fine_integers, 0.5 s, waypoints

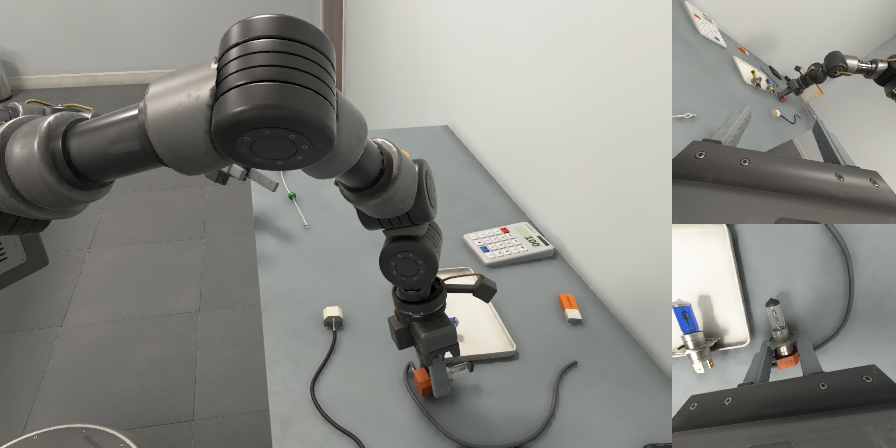R 358 -697 24, 4 -24 -97, -65 -75 16, 33. L 497 -247 135, -14 -99 -7, -80 7 59, 85. Camera -148 -883 616, 69 48 -54, 58 -82 1
35846,-69668,2374,27484,-10020,1745,3288,49727,-24709,13507,14398,-8570,6046,8500

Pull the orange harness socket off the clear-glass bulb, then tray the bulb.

34040,-67689,6035,27450,-10731,1857,2704,49731,-24717,13502,14400,-8570,6045,8500
